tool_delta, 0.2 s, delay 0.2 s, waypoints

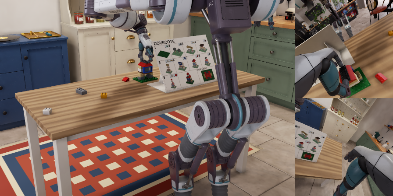R 652 242 1795, 0 100 0, -26 0 97, 119, tips 21 -14 152, 30 130 154, 6 130 155. L -9 477 1905, -3 100 0, -59 -2 81, 33, tips 24 -21 138, 24 -94 139, 9 -55 80. Base. Camera 594, 0 35 94, 100 0 0

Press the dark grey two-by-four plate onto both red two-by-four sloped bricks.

R500502501500500500500 L500500508500500500484t499500500i500501500m500500500 B499500500
